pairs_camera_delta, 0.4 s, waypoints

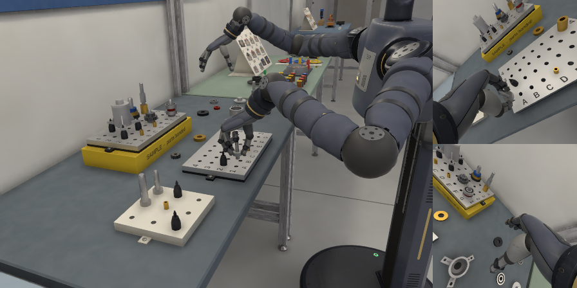R 2 -305 1406, 4 92 40, -99 -1 13, 96, tips 15 -12 123, 21 106 124, 4 106 125, -13 107 122, -28 104 102. L 60 18 992, 4 91 40, 92 12 -37, 20, tips 16 -30 124, 23 -66 125, 6 -64 125, -10 -43 56, -22 -42 51. Base. Camera 504, -4 -92 -40

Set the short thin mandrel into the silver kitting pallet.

R: position x=+0 y=+0 z=+0 thumb thumb_x=+0 thumb_y=+0 thumb_z=+0 index index_x=+0 index_y=+0 index_z=+0 middle middle_x=+0 middle_y=+0 middle_z=+0 ring ring_x=+0 ring_y=+0 ring_z=+0 little little_x=+0 little_y=+0 little_z=+0 | L: position x=+18 y=-58 z=+132 rotation rx=+0.0 ry=+0.1 rz=+0.0 grip=-15 thumb thumb_x=+2 thumb_y=-18 thumb_z=-5 index index_x=-2 index_y=+11 index_z=-3 middle middle_x=+0 middle_y=+7 middle_z=-2 ring ring_x=+0 ring_y=+0 ring_z=+0 little little_x=+1 little_y=+1 little_z=+0 | base forward=+0 left=+0 turn_left=+0.0
